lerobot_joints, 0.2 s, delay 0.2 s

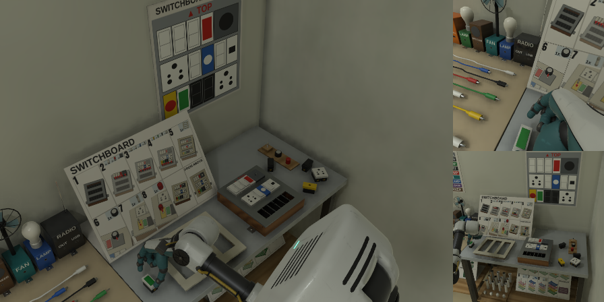R joints 13 16 99 28 -67 25, 536 -254 50, 10 44 -89, 97 -23 0, 35, tips 15 12 124, 15 82 126, 6 44 74, -10 40 66, -21 39 60. Torso joints 368. Base. Camera -24 244 1051, 42 -66 -63, -84 -54 0
{"j1.pos": 13.0, "j2.pos": 15.8, "j3.pos": 98.9, "j4.pos": 28.0, "j5.pos": -67.2, "j6.pos": 24.6, "grip.pos": 37, "thumb_x.pos": 14.7, "thumb_y.pos": 12.2, "thumb_z.pos": 124.4, "index_x.pos": 14.9, "index_y.pos": 81.7, "index_z.pos": 125.6, "middle_x.pos": 6.3, "middle_y.pos": 43.6, "middle_z.pos": 74.3, "ring_x.pos": -9.5, "ring_y.pos": 40.1, "ring_z.pos": 66.0, "little_x.pos": -21.4, "little_y.pos": 39.0, "little_z.pos": 59.5, "t1.pos": 368.2, "forward.pos": 0.0, "left.pos": 0.0, "turn_left.pos": 0.0}

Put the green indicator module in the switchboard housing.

{"j1.pos": 12.6, "j2.pos": 15.2, "j3.pos": 96.7, "j4.pos": 28.0, "j5.pos": -64.9, "j6.pos": 23.3, "grip.pos": 22, "thumb_x.pos": 15.2, "thumb_y.pos": 22.7, "thumb_z.pos": 123.9, "index_x.pos": 15.4, "index_y.pos": 71.2, "index_z.pos": 125.1, "middle_x.pos": 6.3, "middle_y.pos": 43.4, "middle_z.pos": 73.9, "ring_x.pos": -9.5, "ring_y.pos": 40.1, "ring_z.pos": 66.2, "little_x.pos": -21.3, "little_y.pos": 39.0, "little_z.pos": 59.6, "t1.pos": 368.2, "forward.pos": 0.0, "left.pos": 0.1, "turn_left.pos": 0.0}
